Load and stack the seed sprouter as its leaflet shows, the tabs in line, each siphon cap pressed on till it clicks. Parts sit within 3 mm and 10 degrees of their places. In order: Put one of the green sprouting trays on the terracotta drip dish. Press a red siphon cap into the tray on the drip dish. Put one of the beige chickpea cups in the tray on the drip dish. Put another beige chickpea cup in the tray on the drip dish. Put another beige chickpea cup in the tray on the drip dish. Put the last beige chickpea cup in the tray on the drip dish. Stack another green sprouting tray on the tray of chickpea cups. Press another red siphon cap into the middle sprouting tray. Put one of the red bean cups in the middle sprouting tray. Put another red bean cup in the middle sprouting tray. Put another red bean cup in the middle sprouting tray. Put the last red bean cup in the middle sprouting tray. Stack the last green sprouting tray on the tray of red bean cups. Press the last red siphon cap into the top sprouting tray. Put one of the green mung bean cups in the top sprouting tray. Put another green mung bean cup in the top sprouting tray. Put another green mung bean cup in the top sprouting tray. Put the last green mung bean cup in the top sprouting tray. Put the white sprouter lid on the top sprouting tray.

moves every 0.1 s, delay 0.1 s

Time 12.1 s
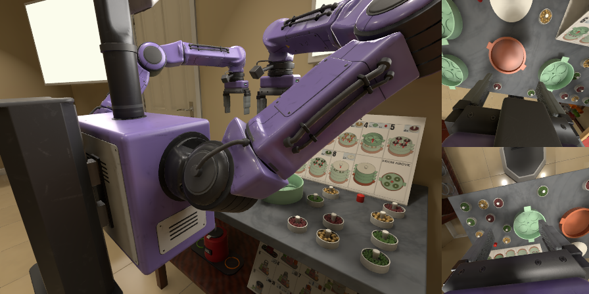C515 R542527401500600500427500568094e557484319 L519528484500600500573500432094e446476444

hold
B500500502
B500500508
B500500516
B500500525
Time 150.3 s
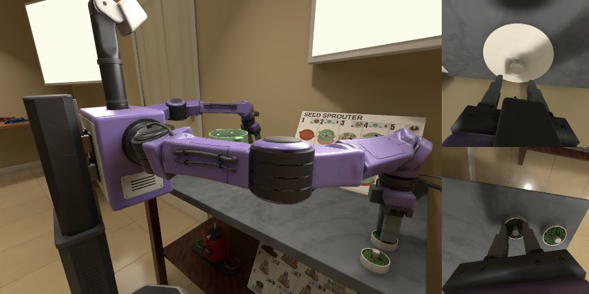C515 R601590364500600500459500409031e524529329 L548579538529593524436500577053e450524511

hold
hold
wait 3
R499499501
R498492503
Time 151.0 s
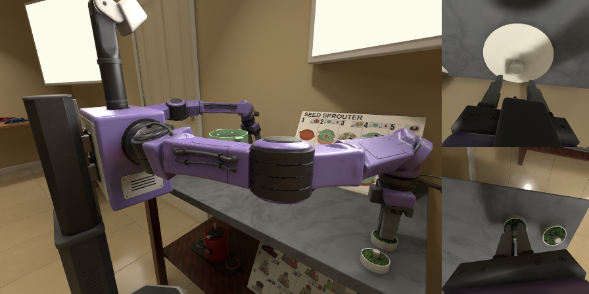C515 R601590364500600500459500409011e525529329 L548579538529593524436500577053e450524511

R494482508
R486472521
R477467534e498497497
R470465545e500497500
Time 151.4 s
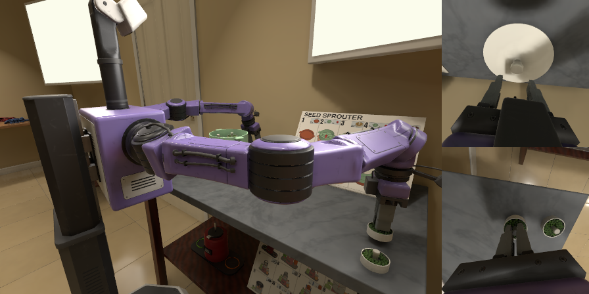C515 R598585368500600500459500409011e524529328 L548579538529593524436500577053e450524511

R466466551
R464468554
R463469556
R463470556
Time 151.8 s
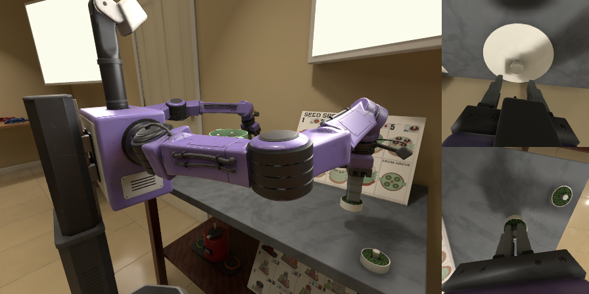C515 R587574384501600500459500409011e524527329 L548579538529593524436500577053e450524511

R462471557
R462472557
R462472557e512486524
R462473557
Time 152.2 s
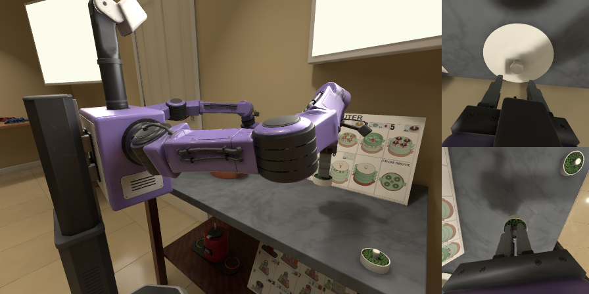C515 R576564402500600500459500409011e527523334 L548579538529593524436500577053e450524511

R462473556
R462474557
R462474557
R461474557
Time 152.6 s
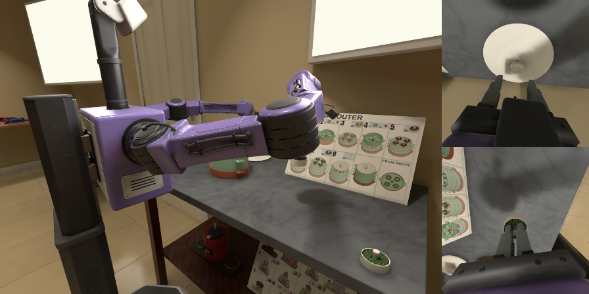C515 R563556421500600500459500409011e531517344 L548579538529593524436500577053e450524511

R461475557e505476543
R461475557501500500500e503477545
R462476557e500478548
R462477557e497478550
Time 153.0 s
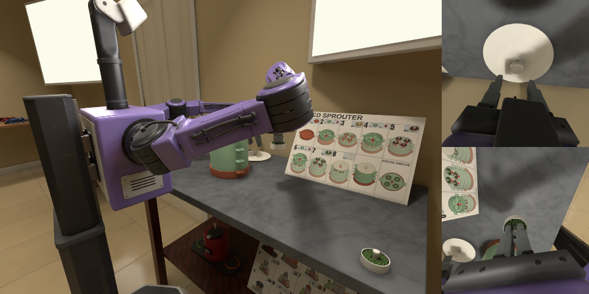C515 R551547440500600500459500409011e533508358 L548579538529593524436500577053e450524511

R461478558
R461480558
R460482559
R460485559e483485556
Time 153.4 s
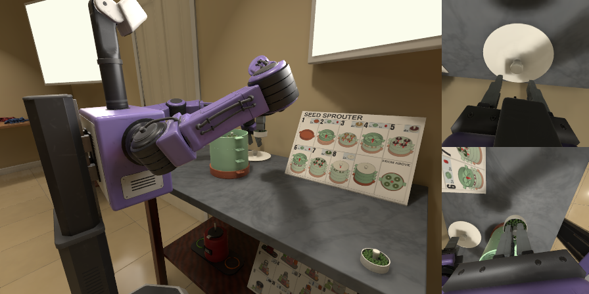C515 R539540459500600500459500409011e532501375 L548579538529593524436500577053e450524511

R461488559e481490557
R464496554
R469505547
R478512533
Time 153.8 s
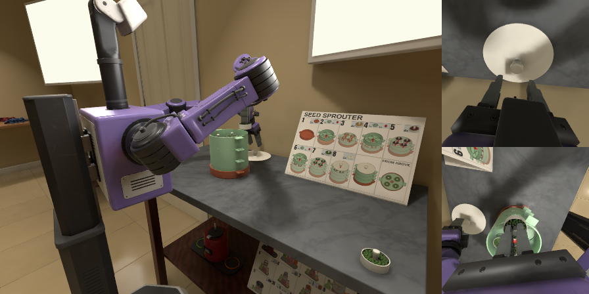C515 R526537478500600499459499409011e526496394 L548579538529593524436500577053e450524511

R487516520
R495513509
hold
hold
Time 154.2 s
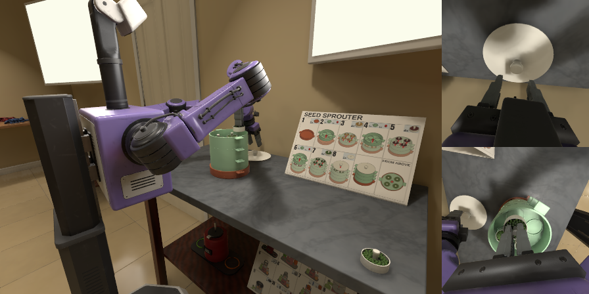C515 R522541485500600500459500409011e523497402 L548579538529593524436500577053e450524511

hold
hold
R500507500
R500515500499500500500
R500523500498500500500e505512503
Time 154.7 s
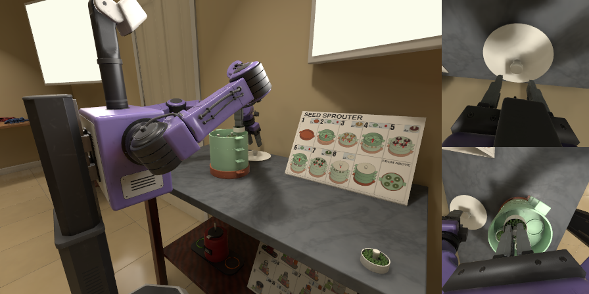C515 R522542485500600500459500409011e523498402 L548579538529593524436500577053e450524511

R500527500
R500526500
R500522500499500500500
R500515500
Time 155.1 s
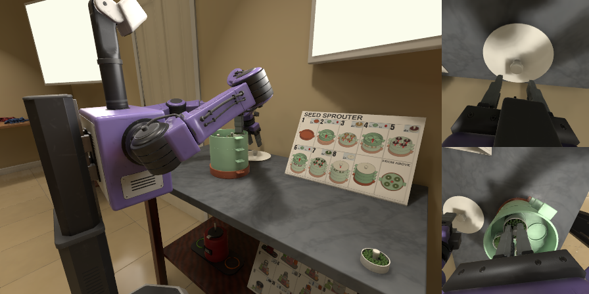C515 R522550485500600498459499409011e525501402 L548579538529593524436500577053e450524511

R500510500
R500507500
R500505500
R500503499
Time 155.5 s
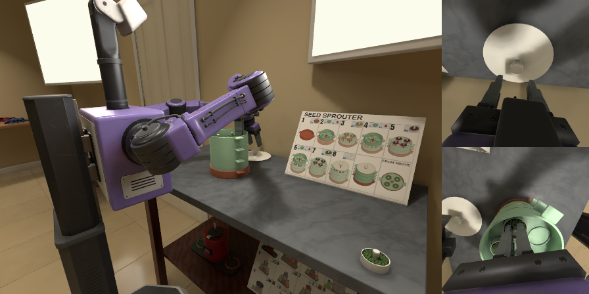C515 R522554485500600498459498409011e525503403 L548579538529593524436500577053e450524511

hold
hold
hold
R499500500500500500515
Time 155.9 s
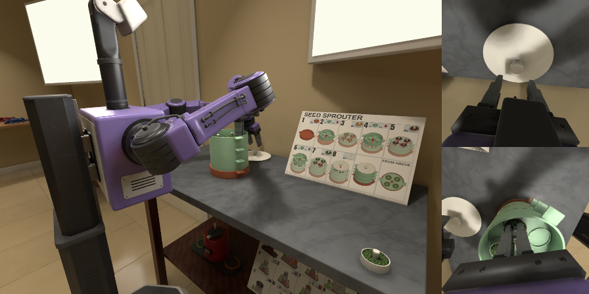C515 R522555485500600498459498409011e526503402 L548579538529593524436500577053e450524511

hold
hold
R500500500
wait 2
R500495500
R500486500
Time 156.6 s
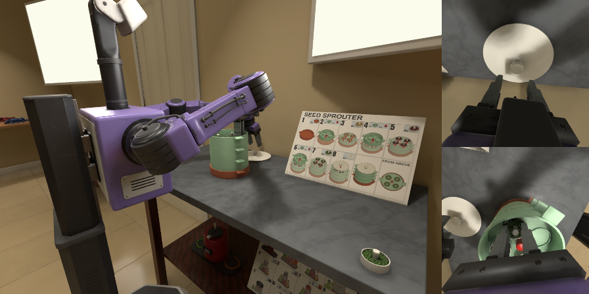C515 R522555485500600498459498409026e526503402 L548579538529593524436500577053e450524511

R503476493
R508469481e502488482
R516471466e509490467
R522481452e515495453
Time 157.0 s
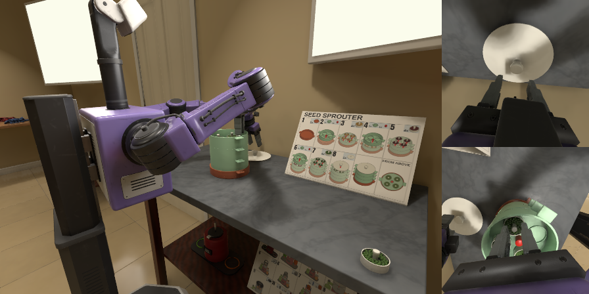C515 R523549483500600498459498409026e525500401 L548579538529593524436500577053e450524511

R527492442e517499444
R529500438e517505439
R529505436500500500505e514510437
R529508437e511514438
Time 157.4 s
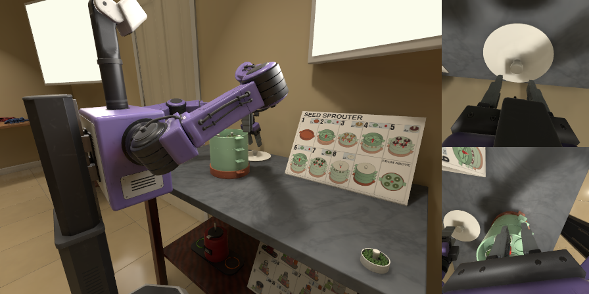C515 R530545466500600499459499409026e530500384 L548579538529593524436500577053e450524511

R529511436e507517439
R529512436e503519441
R529513436
R528514437
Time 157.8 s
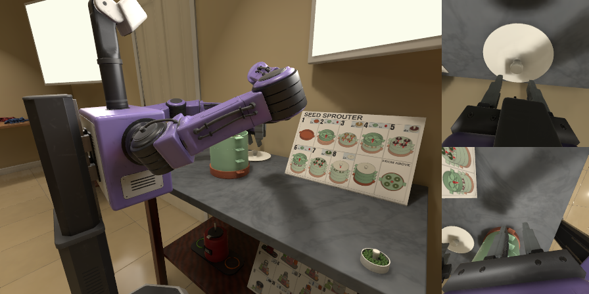C515 R540548446500600499459500409031e533505363 L548579538529593524436500577053e450524511

R529515437
R528515437
R529516437
R528516438500500500500
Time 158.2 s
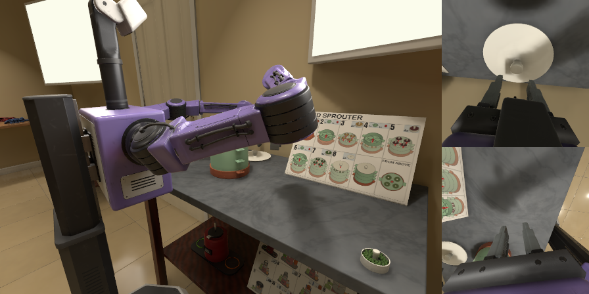C515 R549552425500600499459499409031e531512345 L548579538529593524436500577053e450524511

R529517438
R528517437
R529518437
R528518437
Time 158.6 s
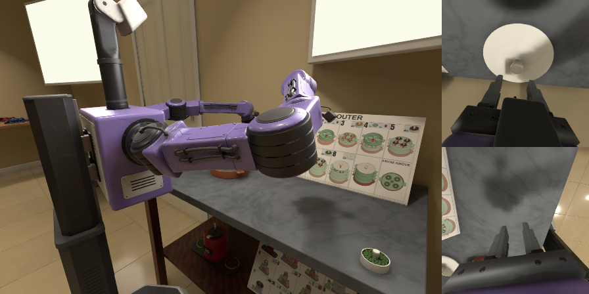C515 R558557405500600500459500409031e525521330 L548579538529593524436500577053e450524511

R528519438
R528519438
R528520438
R528521438
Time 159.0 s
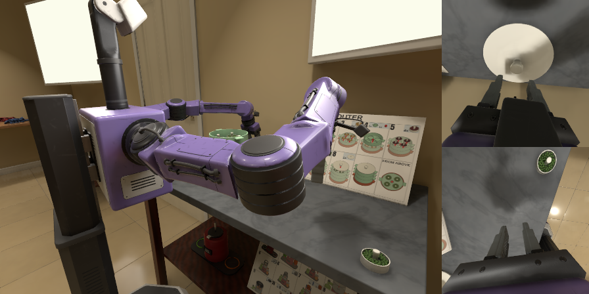C515 R567563385500600500459500409031e517529321 L548579538529593524436500577053e450524511

R528522438
R528524439500500500500
R526525443
R523525450
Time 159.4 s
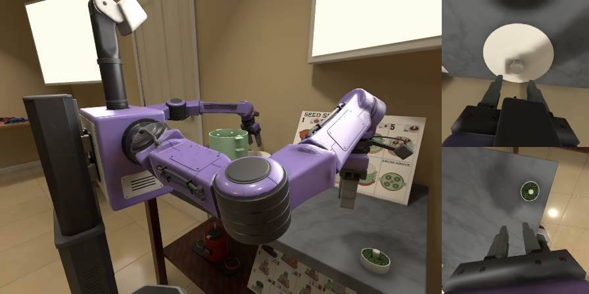C515 R577570365500600500459500409031e511534315 L548579538529593524436500577053e450524511

R518524460
R512521473e494501495
R507516484
R503509493
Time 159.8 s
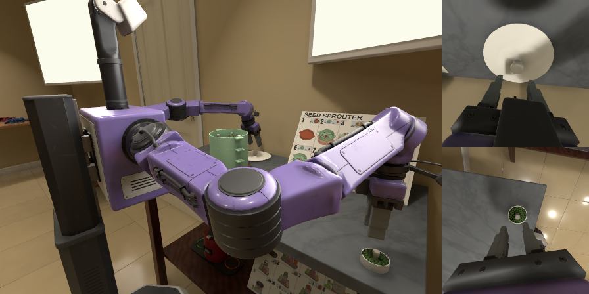C515 R583578350500600501459500409031e509537314 L548579538529593524436500577053e450524511

hold
hold
hold
R500506500
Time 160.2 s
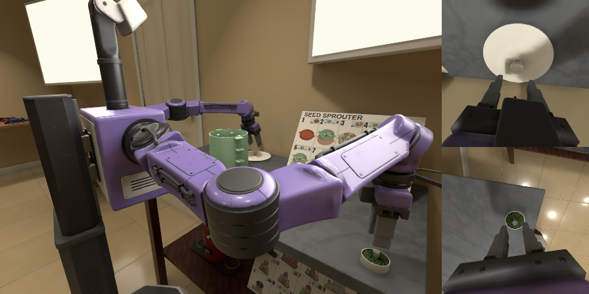C515 R584580349500600500459500409031e508536313 L548579538529593524436500577053e450524511

R501513500
R501521500
R502524500
R501523500
